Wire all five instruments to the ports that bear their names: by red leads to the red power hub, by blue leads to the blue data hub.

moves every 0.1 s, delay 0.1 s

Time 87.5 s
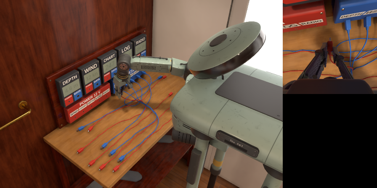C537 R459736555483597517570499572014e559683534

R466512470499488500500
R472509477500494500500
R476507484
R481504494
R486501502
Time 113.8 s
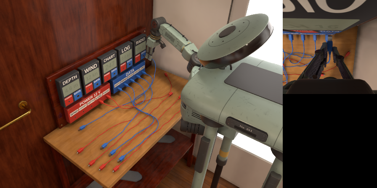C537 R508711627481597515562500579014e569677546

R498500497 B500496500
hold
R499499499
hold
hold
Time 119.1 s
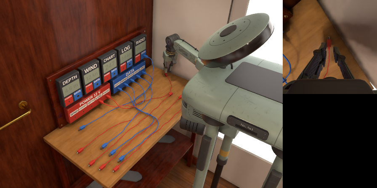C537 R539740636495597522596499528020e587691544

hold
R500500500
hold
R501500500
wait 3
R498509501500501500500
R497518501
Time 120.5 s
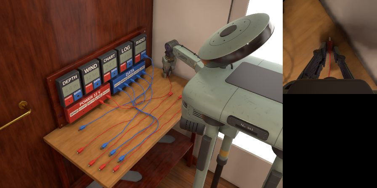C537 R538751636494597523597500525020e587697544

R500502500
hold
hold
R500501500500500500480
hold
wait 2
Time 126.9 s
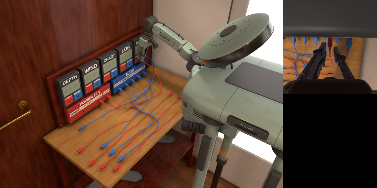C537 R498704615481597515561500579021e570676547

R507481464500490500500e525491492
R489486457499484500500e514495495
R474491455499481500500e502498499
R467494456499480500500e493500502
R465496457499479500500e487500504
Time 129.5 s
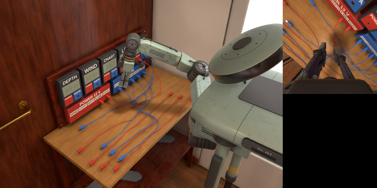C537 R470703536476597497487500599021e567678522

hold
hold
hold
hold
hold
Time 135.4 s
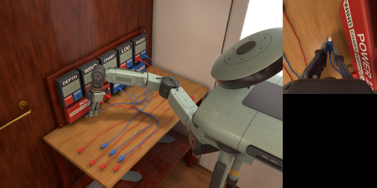C537 R430737524475597496454492588014e534693519

R529486531515526505500e539484508
R528485531517524504500e533481504
R529484532519523503500e527478502
R529484532521521502500e519477499
R529484532523520500500e513476498
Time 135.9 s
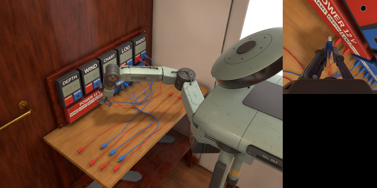C537 R446729541475589538496459591014e551683521

R529484532524519498500e506477496
R529484532524518496500e500478495
R530484533525518495500e495479495
R530484531525517493500e490482494
R530484531525516491500e486485494
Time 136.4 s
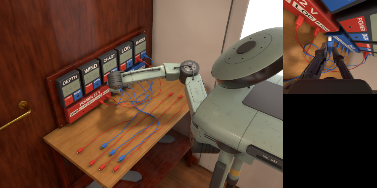C537 R462721558499563578518423562014e551672518

R529485532525515490500e483490495
R528487533525515489500e481494496
R527489534524514487500e478500497
R527493535523514485500e477506498
R526496536521512486500e480510499
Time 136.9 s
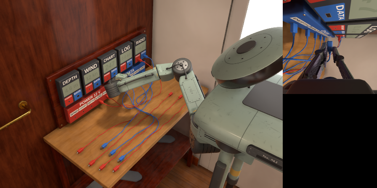C537 R477714576532519593509402517014e542670516

R524500537516509489500e487513501
R521502536510506492500e494512503
R515503531504503496500e500508503
R507502525
R498502517
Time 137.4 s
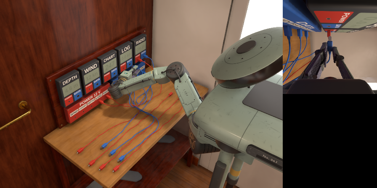C537 R486714594542499591499400500014e539675517

R494501509
R496501503
hold
hold
R500500501
R498500502
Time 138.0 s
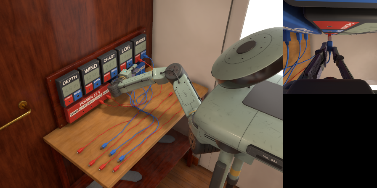C537 R484714596542500591499400500014e537676517

R497501503
R496501504
R496501504
R496501503
R496500503
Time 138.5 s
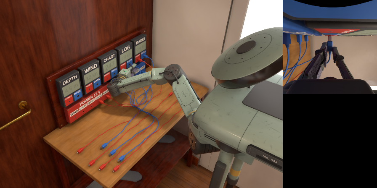C537 R482715598542500591499400500014e535678517

R496500503
R496500503
R496500503
R496500504
R495500505500499500500
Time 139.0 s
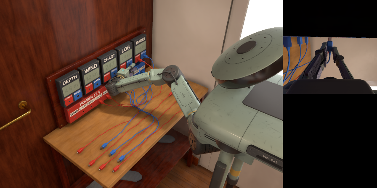C537 R481715599542500591499400500014e533679517

R495500505
R495500505
R494500506
R493500507
R492500508
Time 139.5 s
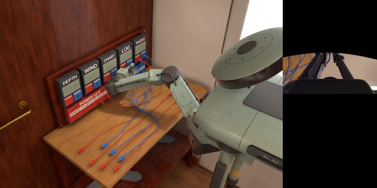C537 R480715599543500590498400501014e532680516

R492500507
R492500507
R490500509
R499502501500499500500
R499501501
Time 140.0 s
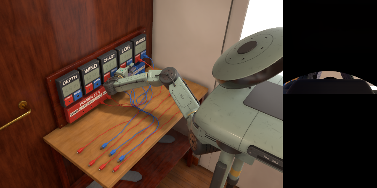C537 R479715600544500590499400501014e531681516

hold
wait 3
R500501500500500500500
hold
hold
hold
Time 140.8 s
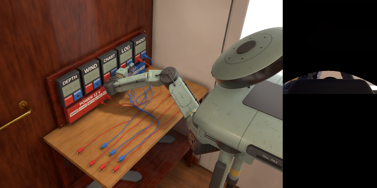C537 R479715600544500590499400500014e531681517

R500500500
hold
hold
hold
R500500500500500500510
R500500500500500500506
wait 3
R497498494500498500500
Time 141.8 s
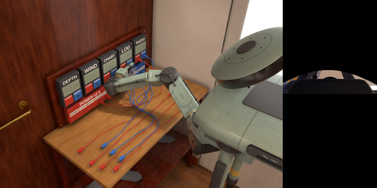C537 R479715600544500590499400500020e531681517

R493497484
R494488477499498500500
R500476476
R500476471495497499500e514472497
R491490461490493499500e512475496
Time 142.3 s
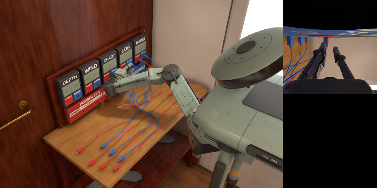C537 R478708591541501591499400502020e536673516

R482503453485490498500e511480496
R478511451481487498500e511485498
R477513453479486497500e511489499
R476514454478485497500e509492499
R475515453477485497500e507495500
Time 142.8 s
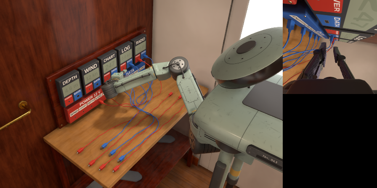C537 R467711566520529594491405531020e541665514

R476515452477485498500e506499501
R476515452478485498500e504502502
R476515451477485498500e501505502
R476515452477485497500e499508503
R476515452477484497500e497511504
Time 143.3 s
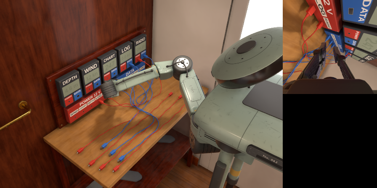C537 R454719538497566575472428563020e543666515

R476515451477484498500e494514504
R475515451477484498500e491516504
R476515452478485498500e488518503
R476514451478485498500e484521502
R476514450477484498500e483523502
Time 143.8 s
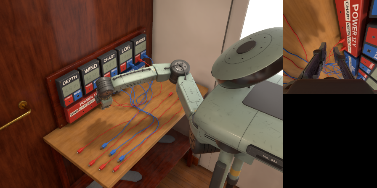C537 R442726515484589544452455575020e537675517

R477513451478484497500e481523500
R477514451477484498500e478525499
R477513451478485498500
R478513453479486498500
R479513454482487498500
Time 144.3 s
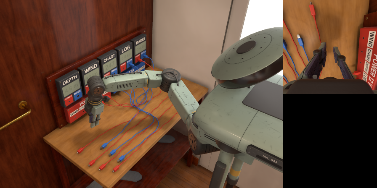C537 R430733489482598500429487569020e525688515

R482513461487491499500e476519491
R484512467492494500500e481511492
R489512476496497500500
R492514483
R495511491
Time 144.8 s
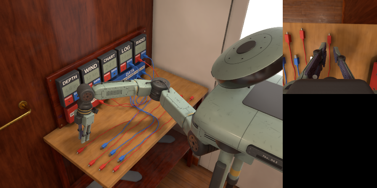C537 R422740471486597481421500561020e515695511

R498505497
hold
hold
R500501501
R500508501
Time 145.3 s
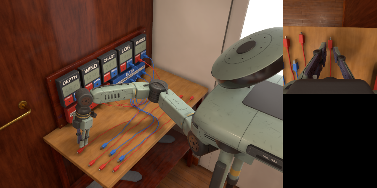C537 R421742469485597481421500561020e515696511

R499516500
R499519500
R499518500
R500514500500501500500e502504501
R500511500
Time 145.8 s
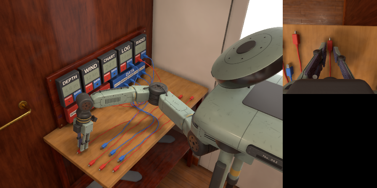C537 R421750469485597481421500561020e515700511

R500505500
hold
R500501500
hold
R500501500500500500480
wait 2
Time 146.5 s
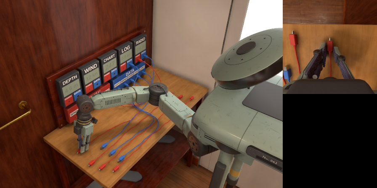C537 R421752469485597481421500562015e515700511

hold
hold
hold
hold
hold
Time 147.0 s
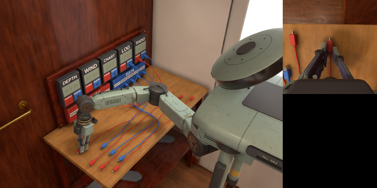C537 R421752469485597481421500562014e515700511

R500499501
R501489503
R503477507
R510473519500503500500
R517475533499507500500e524487512
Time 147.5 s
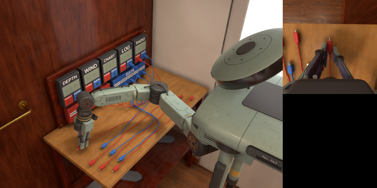C537 R423744473485597482422500563014e517697512

R522479542499513500500e533488515
R524482545500518500500e535490514
R525483548500522500500e536491513
R524483547500522500500e534490510
R525484548500522499500e533490508
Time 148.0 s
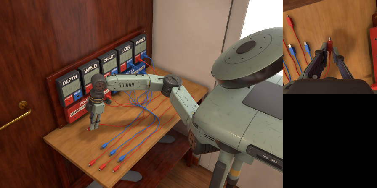C537 R435734498479597487447500585014e536692519

R525484548500522499500e530490506
R524484548500522500500e528489504
R525484548501522500500
R525484548501522500500
R525483549500522499500
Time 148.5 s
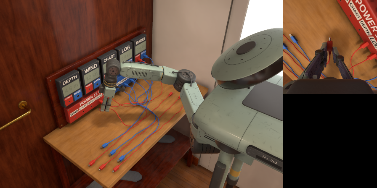C537 R448725523476597496485500599014e551687521

R524484548500522499500e519488500
R525484549500522500500e518486499
R526484548501522500500e516487499
R525484547501522500500e513489498
R524484548501522500500e508488498
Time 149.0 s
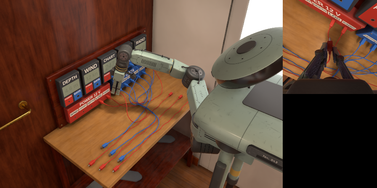C537 R462717549476597506525500597014e560681521

R525485548500522500500e505489498
R525486549500521500500e502490498
R524488547501519500500e498493499
R522493545501515499500e495495499
R518498541501510500500e492497500
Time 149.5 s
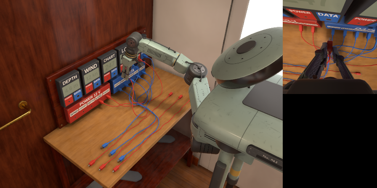C537 R475710574480597513558501582014e560677520

R513501535501505500500e490499500
R507503528
R499502521
R494502514
R494501506
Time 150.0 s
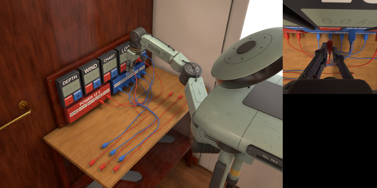C537 R477711588481597514561500579014e553677520

hold
hold
hold
R498500501
R496500502
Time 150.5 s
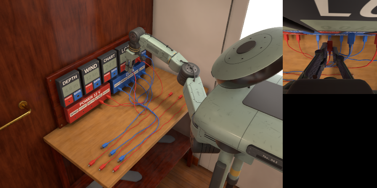C537 R476711588481597515561500579014e552677520

R495500502
R496500502
R496499503
R496499503
R496500503
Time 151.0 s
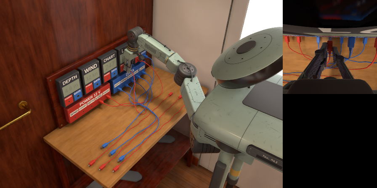C537 R474711590481597515561500579014e547677519

R496500503
R496500503
R495500504
R495500505
R494500505
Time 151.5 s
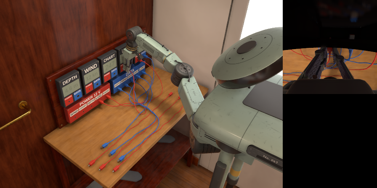C537 R473711591482597514561500579014e543677519

R493500506
R492501507
R491501508
R491500507
R499501501501500501500
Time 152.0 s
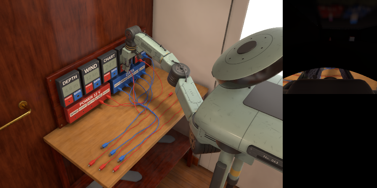C537 R472711591483598513561501579014e539676518

hold
hold
R499501501
hold
hold
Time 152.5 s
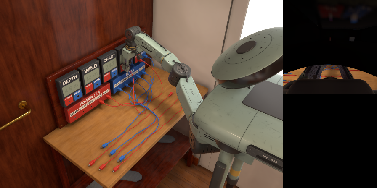C537 R472711591482597513561501579014e541677518

R500500500
hold
hold
hold
R500500500500500500510
R500500500500500500507
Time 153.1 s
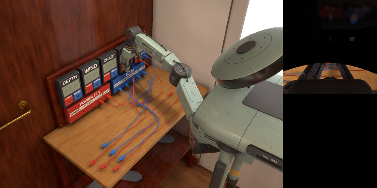C537 R472711591481597514561500579014e542677518

hold
hold
R501498500
R502489499501500501500
R504479495
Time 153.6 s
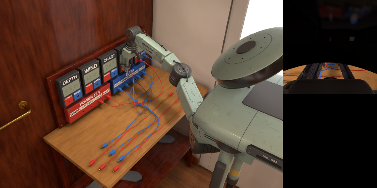C537 R473710591481597514561500579021e542676518

R508474485
R508477475500499500500
R502490463500495500500
R493503453499491500500e531502503
R487512449499486500500e523506503
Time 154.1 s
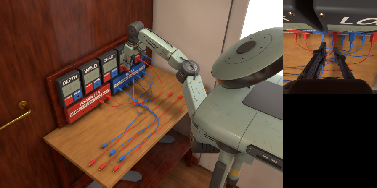C537 R474701578480597515557500582021e556674519

R485514449499483500500e516509503
R485515449499481500500e511512503
R485515450499481500500e507511503
R485516449499481500500e505510502
R485515450499481500500
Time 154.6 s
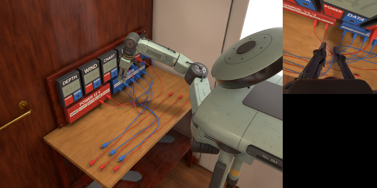C537 R467708552477597508530499595021e563678520

R485515450499481500500
R485515450499481500500
R485515450499481499500e492509502
R485514450499481500500e491506501
R486514450499481500500
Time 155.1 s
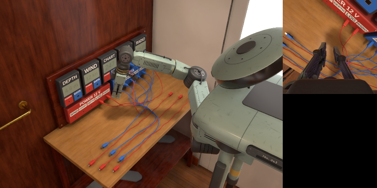C537 R459716526476597500496499600021e560684521

R486515450499482500500
R486514451500482500500
R486514451500482500500e479507500
R486514451499482500500e477506499
R485515450499481500500e475507498
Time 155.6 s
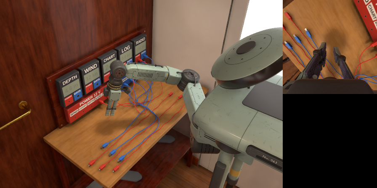C537 R452724499478597491463500593021e550688522

R486514452500482500500e473508497
R486514450500481500500e469508495
R486514450499481500500e469507494
R486515451499482500500e468506492
R486514454500485500500
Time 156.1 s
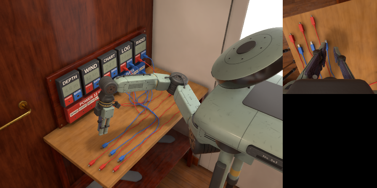C537 R444731473482597484434500575021e534692519

R487513457500487500500
R490512464499492501500
R492514469499495501500
R494514479500498500500
R496513486e490502496
